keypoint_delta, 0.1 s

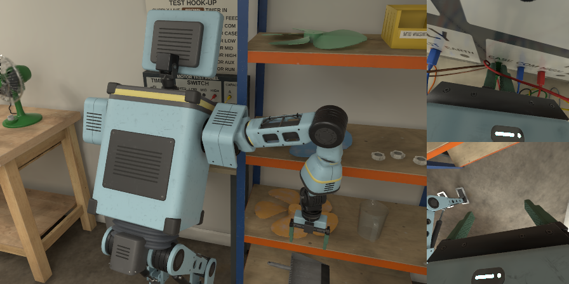R 330 898 966, 1 100 -1, 93 -1 -37, 110. L -178 675 1714, 19 75 63, 96 0 -29, 11. Base. Camera 1611, -1 44 90, 100 3 0

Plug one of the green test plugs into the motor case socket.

R500500500 L500498499513502495488502503
